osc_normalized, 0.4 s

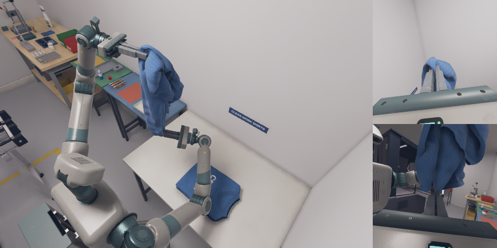R 499 103 428, -55 82 15, 83 56 0, 3. L 504 111 879, 37 -92 -12, -93 -38 0, 7. Base. Camera 69 -485 1276, 50 45 -74, 66 -75 0

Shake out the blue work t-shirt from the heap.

[-0.001, -0.002, 0.222, 0.000, 0.000, 0.000, 1.00, -0.001, 0.001, 0.222, 0.000, 0.000, 0.000, 0.92, 0.000, 0.000, 0.000]
